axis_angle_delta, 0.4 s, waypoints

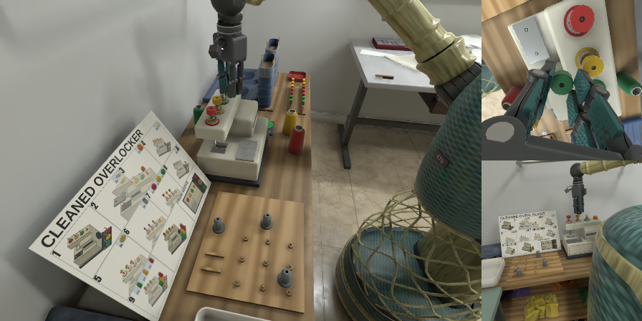R 813 -124 277, -1 0 -100, 72 -69 0, 27. Base. Camera 750 582 617, 4 -75 -66, -100 -5 0

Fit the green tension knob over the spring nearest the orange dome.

position: 3.4 -6.5 -0.3; rotation: -0.01 -0.01 1.00 10.1; gripper: 2.2
base: 0.0 0.0 0.0
